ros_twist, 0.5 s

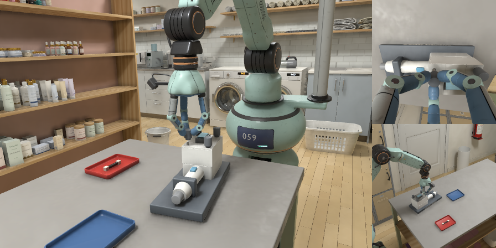R 518 -46 948, 0 0 -100, -94 35 0, 14, tips 0 -14 146, 13 8 145, -14 8 146. Base. Camera 1120 284 1145, -84 -47 -26, -48 88 -3

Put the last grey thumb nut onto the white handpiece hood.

twist: {linear: {x: 0.000, y: 0.000, z: -0.025}, angular: {x: 0.00, y: 0.00, z: 0.00}}
gripper: {position: 0.000}
thumb: {thumb_x: 0.000, thumb_y: 0.000, thumb_z: 0.000}
index: {index_x: 0.000, index_y: 0.000, index_z: 0.000}
middle: {middle_x: 0.000, middle_y: 0.000, middle_z: 0.000}
cmd_vel: {linear: {x: 0.000, y: 0.000}, angular: {z: 0.000}}
